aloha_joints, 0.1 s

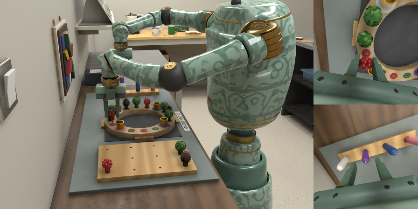R joints 105 61 -106 94 -116 95 99, 502 -374 136, 0 0 -100, -100 8 0, 48. L joints 78 7 -73 64 103 -114 -3, 563 36 81, 1 0 -100, -100 7 -1, 31. Torso joints 307. Base. Camera 564 1165 557, -14 -92 -36, -99 16 0
[1.360, 0.123, -1.277, 1.121, 1.796, -1.986, -0.058, 0.28, 1.831, 1.066, -1.858, 1.644, -2.025, 1.651, 1.724, 0.44, 0.307, 0.000, 0.000, 0.000]

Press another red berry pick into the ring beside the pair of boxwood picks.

[1.359, 0.123, -1.277, 1.122, 1.796, -1.986, -0.057, 0.00, 1.831, 1.066, -1.858, 1.644, -2.025, 1.651, 1.724, 0.44, 0.307, 0.000, 0.000, 0.000]
